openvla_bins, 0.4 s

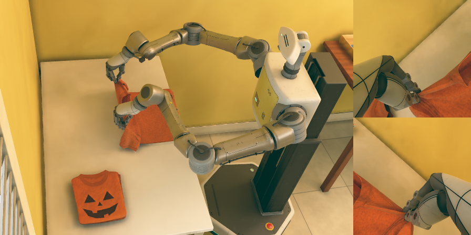R -299 -184 2109, -12 68 72, -92 20 -35, 0, tips 17 41 134, 26 52 135, 7 53 136, -11 52 132. L -237 25 1925, -13 68 72, 99 5 12, 0, tips 17 -42 135, 26 -54 136, 4 -51 135, -11 -51 132. Base. Camera 2365, 12 -68 -72

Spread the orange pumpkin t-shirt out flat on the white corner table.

100 136 127 126 127 134 0 128 128 128 128 128 128 128 128 128 128 128 128 101 136 127 128 124 131 0 128 128 128 128 128 128 128 128 128 128 128 128 128 128 128
